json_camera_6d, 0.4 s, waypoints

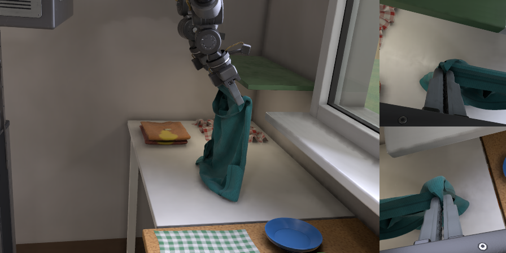R 146 -79 1310, 46 80 39, 22 33 -92, 5. L 98 -152 1510, 46 80 40, 22 33 -92, 3. Base. Camera 1386, 8 -94 -32
{"right": {"position": [0.146, -0.079, 1.310], "rotation": [0.862, -0.507, 0.023, 0.217, 0.326, -0.920], "gripper": 0.005}, "left": {"position": [0.098, -0.152, 1.510], "rotation": [0.862, -0.506, 0.019, 0.216, 0.333, -0.918], "gripper": 0.003}, "base": [0.000, 0.000, 0.000]}

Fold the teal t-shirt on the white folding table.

{"right": {"position": [0.175, -0.052, 1.328], "rotation": [0.840, -0.543, 0.008, 0.217, 0.323, -0.921], "gripper": 0.003}, "left": {"position": [0.127, -0.125, 1.528], "rotation": [0.844, -0.537, 0.004, 0.216, 0.332, -0.918], "gripper": 0.003}, "base": [0.000, 0.000, 0.000]}
